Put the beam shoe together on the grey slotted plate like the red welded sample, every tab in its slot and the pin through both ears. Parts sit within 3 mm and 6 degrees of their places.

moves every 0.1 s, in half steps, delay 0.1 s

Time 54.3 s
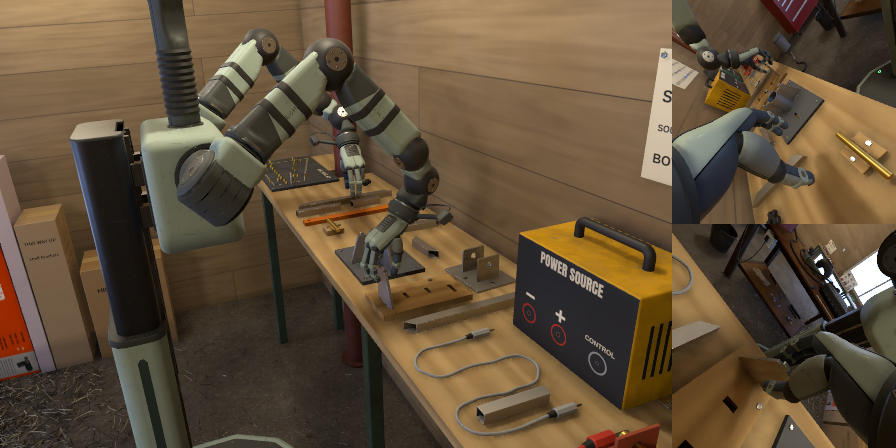C522 R516624491500600500410500457028t513519605i519560605m505560605r492534556e494521496 L503611591500600500475500597066t513500605i520421605m505421606r492466555e450517601

hold
hold
Rt500507501i499497501m498496501
Rt500509500i499495500m498494499
Rt501511499i499494499m499493498
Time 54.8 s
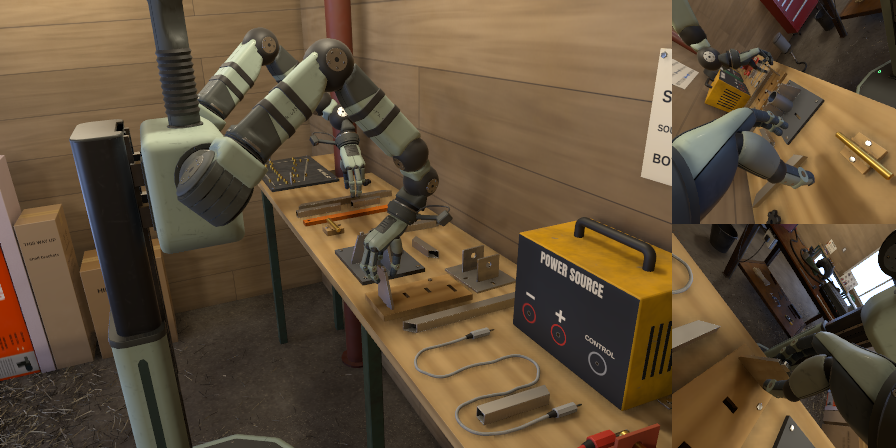C522 R516624491500600500410500457021t513524605i519558606m503556606r492534556e493521496 L503611591500600500475500597066t513500605i520421605m505421606r492466555e450517601

Rt502513497i500493498m500493497
Rt502512498i500494499m500494498
Rt501509498i500495499m500495498
Rt501507498i499495499m500495498
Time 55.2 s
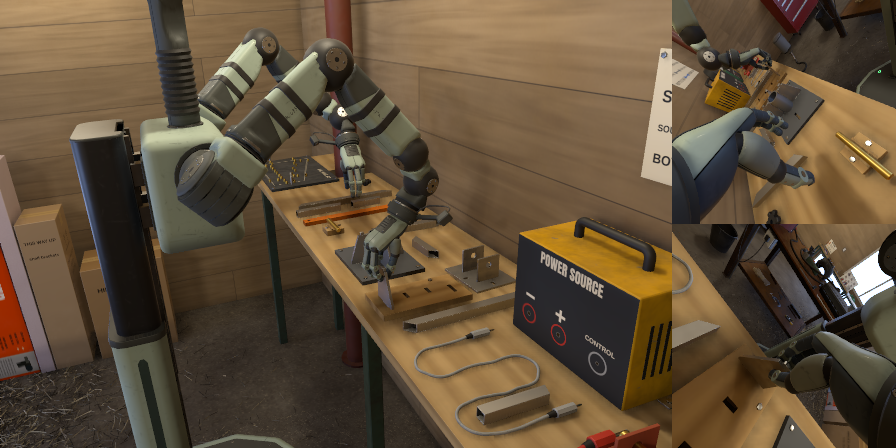C522 R516624491500600500410500457003t515535604i519551605m503550603r492534556e493521496 L503611591500600500475500597066t513500605i520421605m505421606r492466555e450517601

Rt501510497i499494499
Rt501513495m500495499
Rt500515494
Rt500515493
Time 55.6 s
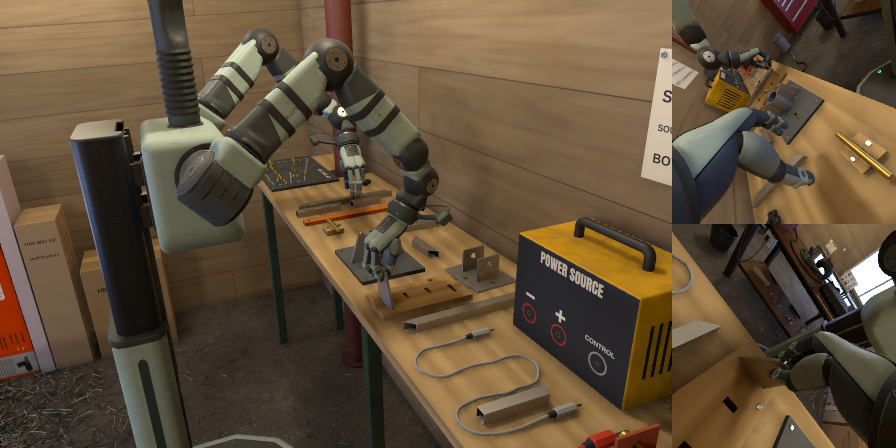C522 R516624491500600500410500457001t514536604i518551605m503549604r492534556e493521496 L503611591500600500475500597066t513500605i520421605m505421606r492466555e450517601

Rt500516493
R499498497t500516492
R501484498
R501466498
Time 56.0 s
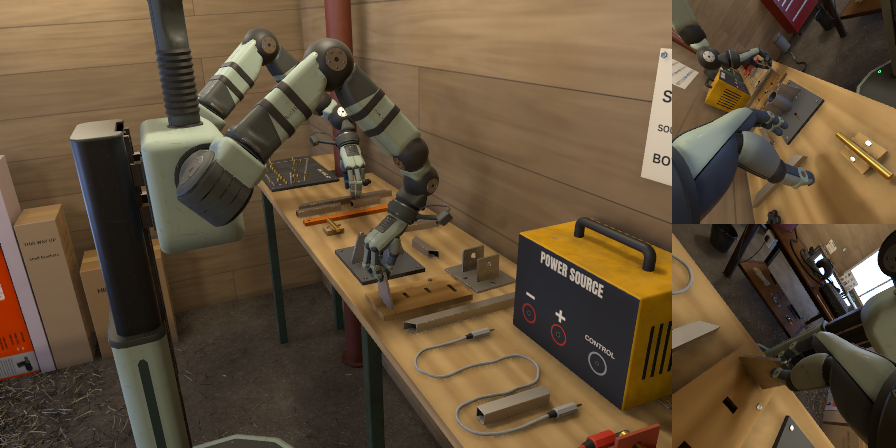C522 R516622491500600500410500457001t514538603i518552605m503550604r492534556e493521496 L503611591500600500475500597066t513500605i520421605m505421606r492466555e450517601

R498440499e482466477
R498418499500502500500
R498402506500510500500
R496400513499522502500
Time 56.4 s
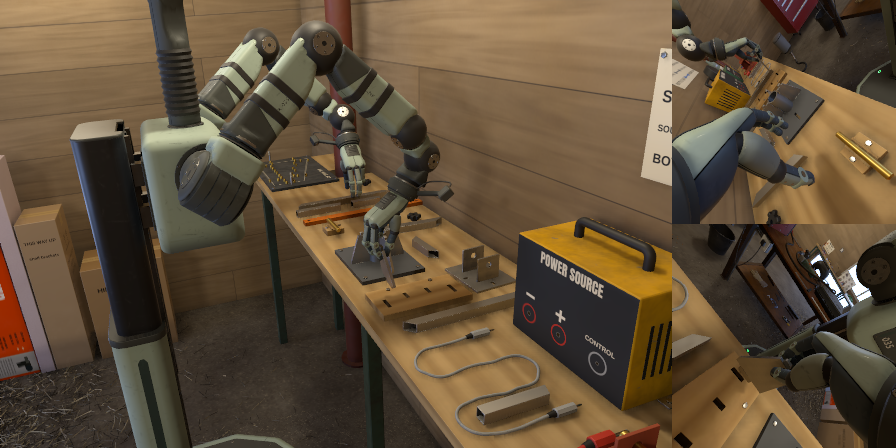C522 R516606492500600500408500460000t514538603i518553606m503550604r492534556e487511489 L503611591500600500475500597066t513500605i520421605m505421606r492466555e450517601

R497434527499542502500
R497476539500560500500
R498498544501566503500
R496500545501568503500
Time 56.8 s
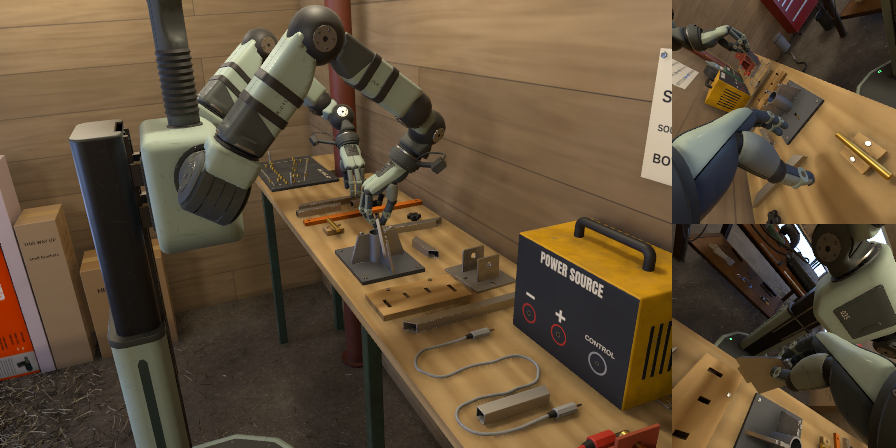C522 R516598500499600501400499499000t514538603i518553606m503550604r492534556e492509470 L503611591500600500475500597066t513500605i520421605m505421606r492466555e450517601

R495498547500568500500
R492498548500568500500
R492500548502568501500
R493500546502566501500
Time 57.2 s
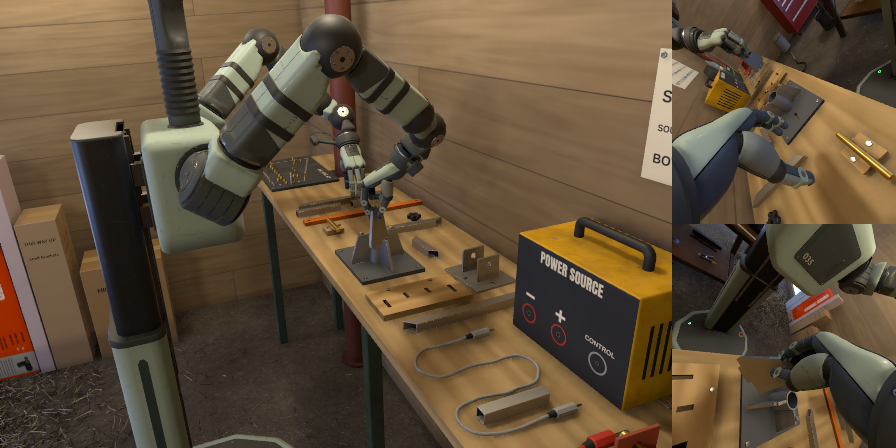C522 R515598511499600501413498550000t514538603i518553606m503550604r492534556e496512457 L503611591500600500475500597066t513500605i520421605m505421606r492466555e450517601

R496498545502566501500
R495498547502568501500
R493498546502568501500
R493498546502568501500
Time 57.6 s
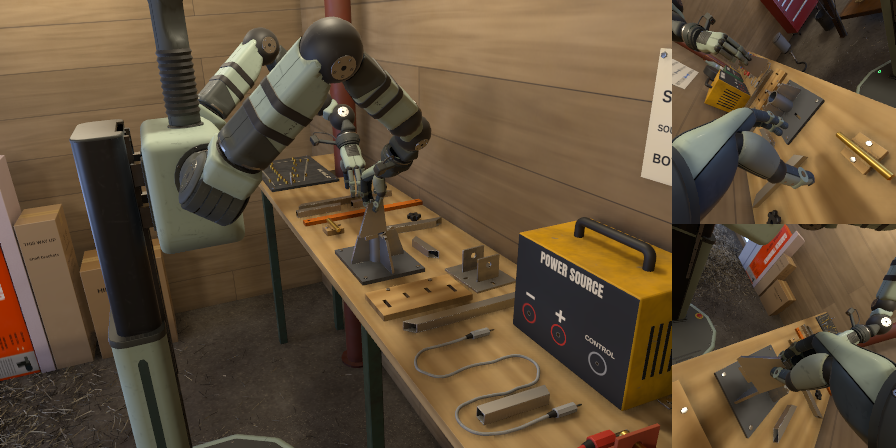C522 R514598522499600502449497586000t514538603i518553606m503550604r492534556e495512451 L503611591500600500475500597066t513500605i520421605m505421606r492466555e450517601

R495498547502568501500
R495498547503568499500
R495498547503568499500
R495498547503568499500
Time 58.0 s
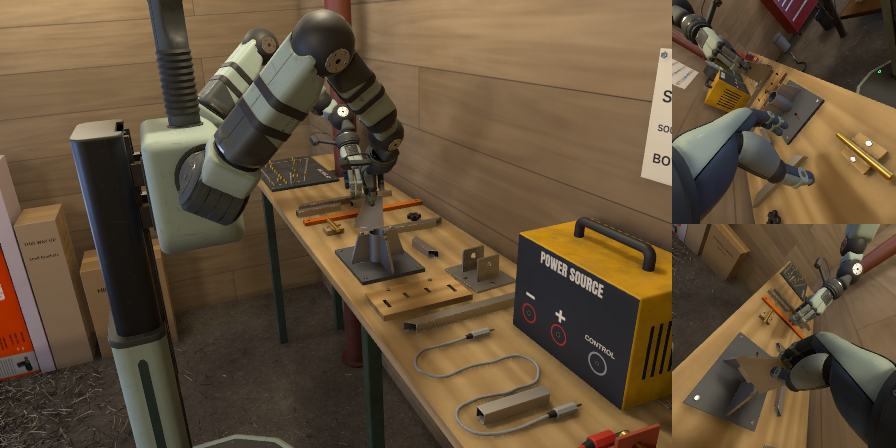C522 R513598532501600504499496600000t514538603i518553606m503550604r492534556e492509454 L503611591500600500475500597066t513500605i520421605m505421606r492466555e450517601

R495498547501566498500e483480556
R492498548500566500500e476478572
R492500548502568501500e461478590
R495500547503568499500
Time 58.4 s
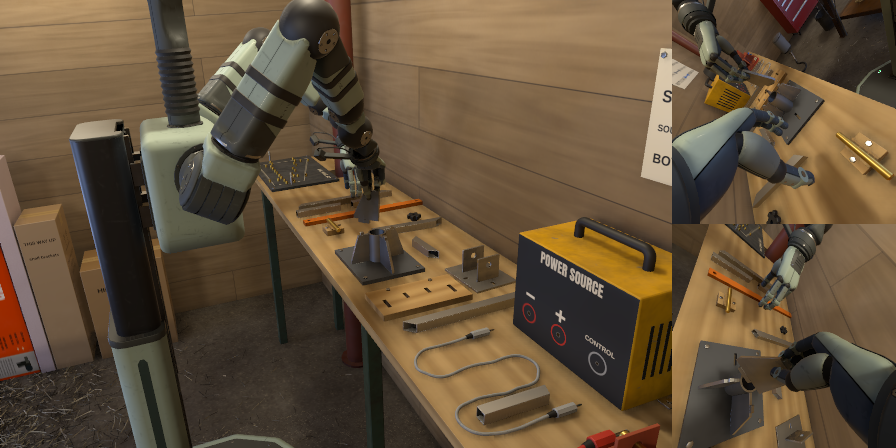C522 R512599543503600503549496587000t514538603i518553606m503550604r492534556e485503470 L503611591500600500475500597066t513500605i520421605m505421606r492466555e450517601

R495502547503568499500
R494510544503566499500
R495534534503552499500e488530591
R497558522503532499500e530550567
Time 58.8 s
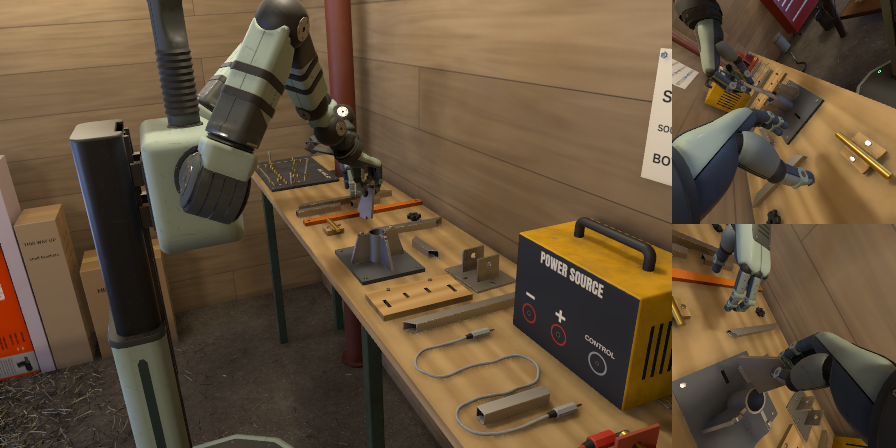C522 R511602553505600502582494556000t514538603i518553606m503550604r492534556e476505492 L502611591500600500475500597066t513500605i520421605m505421606r492466555e450517601

R500570506502516501500e545556549
R501566498e547552530
R497554497e539546522
R495540496e528538516
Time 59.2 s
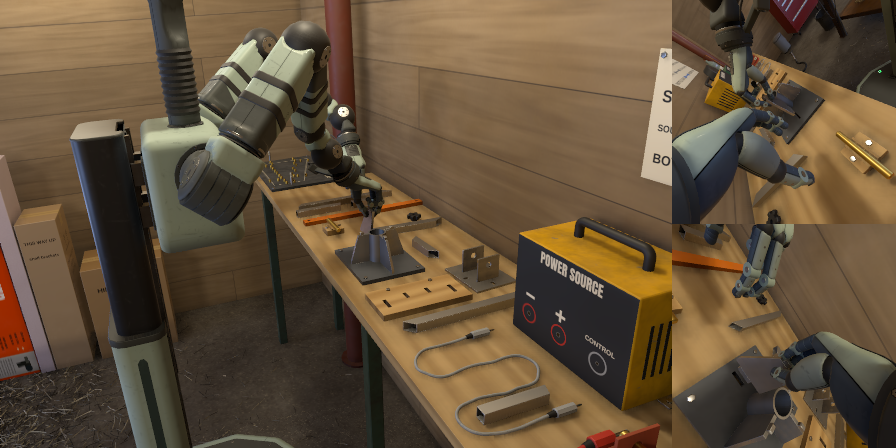C522 R512617554505600502586495550000t514538603i518553606m503550604r492534556e485516500 L503611591500600500475500597066t513500605i520421605m505421606r492466555e450517601

R497522497e518524508
Re509512503
hold
hold
